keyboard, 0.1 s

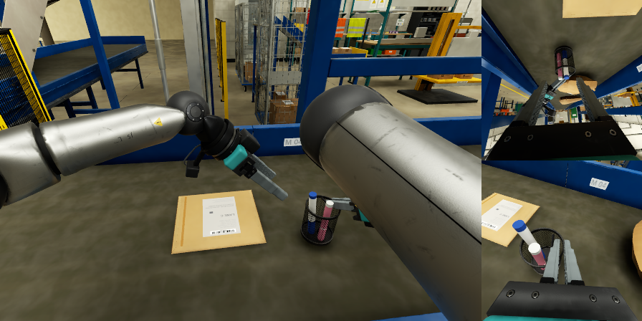R 231 400 451, -34 58 74, 91 0 42, 8. L 71 295 391, 68 72 15, -21 -1 98, 60. Camera 503, 0 52 85, 100 0 0

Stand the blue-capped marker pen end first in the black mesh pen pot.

R> d13 r2 w10 e3 x8
